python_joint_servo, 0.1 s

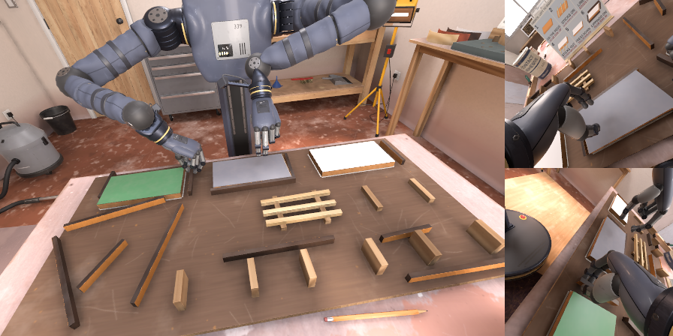R joints 54 59 -72 112 92 -60 -47, 417 -184 36, 0 -8 -100, 0 100 -8, 5, tips 15 35 124, 23 55 125, 5 55 125, -10 41 57, -22 41 52. L joints 99 23 -115 124 47 -77 110, 449 34 104, 0 0 -100, -100 3 0, 40, tips 15 -19 125, 24 -74 125, 7 -74 125, -10 -40 66, -22 -39 60. Torso joints 635. Base. Camera 1009 -45 482, -78 7 -63, 14 99 -6
right.servo_j([0.942, 1.036, -1.251, 1.954, 1.600, -1.053, -0.814])
right.gripper.move(0.005)
right.move_thumb(0.015, 0.035, 0.124)
right.move_index(0.023, 0.055, 0.125)
right.move_middle(0.005, 0.055, 0.125)
right.move_ring(-0.010, 0.041, 0.057)
right.move_little(-0.022, 0.041, 0.052)
left.servo_j([1.719, 0.405, -2.002, 2.171, 0.821, -1.352, 1.926])
left.gripper.move(0.040)
left.move_thumb(0.015, -0.019, 0.125)
left.move_index(0.024, -0.074, 0.125)
left.move_middle(0.007, -0.074, 0.125)
left.move_ring(-0.010, -0.040, 0.066)
left.move_little(-0.022, -0.039, 0.060)
torso.move(0.635)
base.move(0.000, 0.000, 0.000)

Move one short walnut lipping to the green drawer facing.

right.servo_j([0.935, 1.034, -1.254, 1.950, 1.593, -1.046, -0.819])
right.gripper.move(0.000)
right.move_thumb(0.016, 0.051, 0.118)
right.move_index(0.022, 0.046, 0.122)
right.move_middle(0.005, 0.047, 0.121)
right.move_ring(-0.011, 0.043, 0.056)
right.move_little(-0.022, 0.042, 0.051)
left.move_thumb(0.016, -0.020, 0.125)
left.move_ring(-0.010, -0.040, 0.065)
left.move_little(-0.021, -0.039, 0.060)
